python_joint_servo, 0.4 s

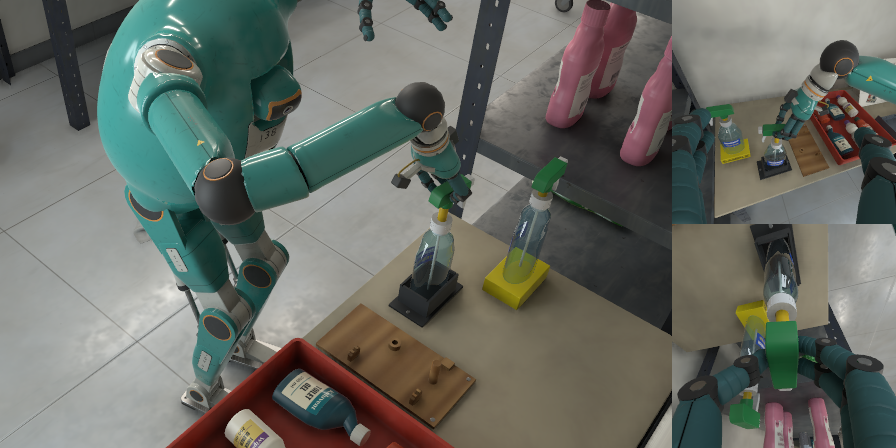R joints 90 66 -51 96 -80 80 79, 545 -153 272, 19 40 -89, -89 46 2, 19, tips 0 -19 144, 12 17 147, -12 17 147. L joints 129 60 -60 131 -110 71 -11, 406 -46 493, 71 -56 -42, -60 -80 5, 126, tips 0 75 145, 12 -74 147, -12 -74 147. Torso joints 452. Base. Camera 723 -1152 1090, -26 69 -68, 92 40 6
right.servo_j([1.572, 1.160, -0.885, 1.683, -1.390, 1.398, 1.382])
right.gripper.move(0.019)
right.move_thumb(0.000, -0.019, 0.144)
right.move_index(0.012, 0.017, 0.147)
right.move_middle(-0.012, 0.017, 0.147)
left.servo_j([2.253, 1.053, -1.042, 2.283, -1.916, 1.239, -0.186])
left.gripper.move(0.126)
left.move_thumb(0.000, 0.075, 0.145)
left.move_index(0.012, -0.074, 0.147)
left.move_middle(-0.012, -0.074, 0.147)
torso.move(0.452)
base.move(0.000, 0.000, 0.000)

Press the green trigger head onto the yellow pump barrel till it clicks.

right.servo_j([1.568, 1.160, -0.886, 1.685, -1.393, 1.394, 1.383])
right.gripper.move(0.004)
right.move_thumb(0.000, 0.005, 0.133)
right.move_index(0.012, -0.004, 0.138)
right.move_middle(-0.012, -0.004, 0.138)
